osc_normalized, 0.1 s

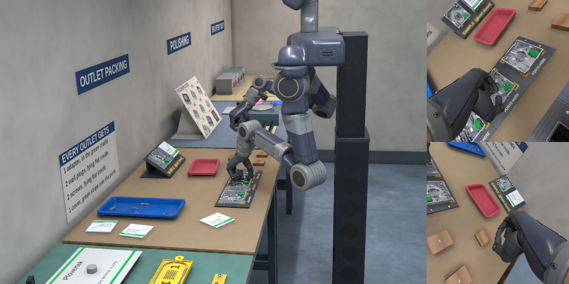R 346 -397 126, 1 0 -100, 87 49 0, 0, tips 17 39 106, 19 51 107, 6 43 69, -10 41 61, -21 40 55. L 272 -31 32, -30 -5 -95, -87 41 25, 3, tips 17 -34 106, 18 -60 108, 6 -43 73, -10 -41 64, -22 -40 56. Base. Camera -10 1887 756, 20 -94 -28, -98 -19 -4

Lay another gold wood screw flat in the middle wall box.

[0.000, 0.000, 0.000, 0.000, 0.000, 0.000, 1.00, 0.000, 0.000, 0.000, 0.000, 0.000, 0.000, 0.000, 0.000, 0.000, 0.000, 0.000, 0.000, 0.000, 0.000, 0.000, 0.117, 0.082, 0.013, 0.007, -0.022, -0.021, 0.70, 0.000, 0.013, 0.003, 0.000, -0.013, 0.000, 0.005, -0.001, 0.007, 0.000, 0.002, 0.007, 0.000, 0.000, 0.000, 0.000, 0.000, 0.000]
